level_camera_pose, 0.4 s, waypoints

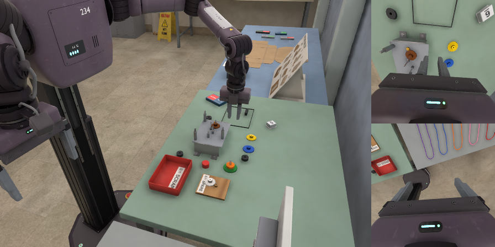R -281 351 359, 0 100 0, -53 0 -85, 110. L 166 601 897, 1 100 0, 94 -1 -34, 24. Base. Camera 711, -3 58 82, 100 5 0
R430588340500600500447500415110 L541650474501600500594499466024 B500500500

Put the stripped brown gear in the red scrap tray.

L524649477500600500594500466024
